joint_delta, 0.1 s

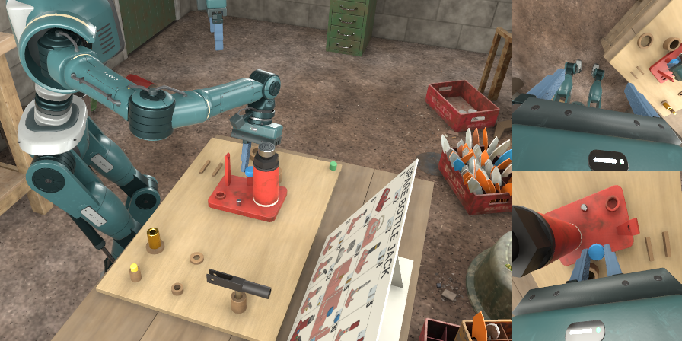R joints 83 55 -93 91 -100 100 -18, 455 -365 72, -19 -26 -95, -82 58 0, 26. L joints 120 4 -98 82 -60 89 -105, 413 -54 287, 0 0 -100, 0 -100 0, 110. Torso joints 401. Base. Camera 296 -1338 828, 14 78 -61, 99 -17 0

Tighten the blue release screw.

R497495505484511505536474 B500500500
